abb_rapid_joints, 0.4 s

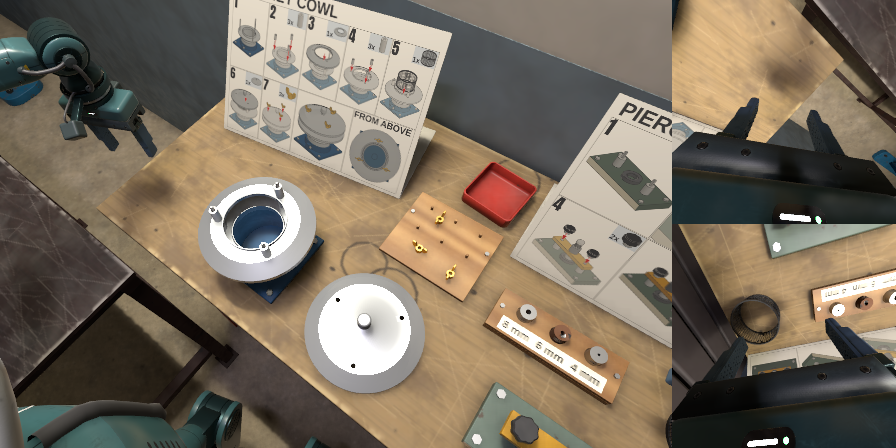R joints 113 79 -106 69 92 -97 5, 414 -600 141, 0 0 -100, 26 97 0, 109. L joints 116 52 -122 85 -73 82 -143, 508 342 119, -1 0 -100, -17 99 0, 68. Torso joints 370. Base. Camera 205 -221 690, 43 23 -87, 38 -92 -5
T_ROB_R: MoveAbsJ [112.6,78.8,-106.0,69.4,91.9,-97.4,5.2], vmax, fine, tool0;
T_ROB_R: g_MoveTo 109.2;
T_ROB_L: MoveAbsJ [116.3,52.1,-121.6,85.5,-73.1,81.8,-142.8], vmax, fine, tool0;
T_ROB_L: g_MoveTo 67.9;
Set_torso [369.9];
Set_base [0.0,0.0,0.0];

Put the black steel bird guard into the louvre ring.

T_ROB_R: MoveAbsJ [111.3,77.2,-113.4,56.8,95.0,-90.3,-6.2], vmax, fine, tool0;
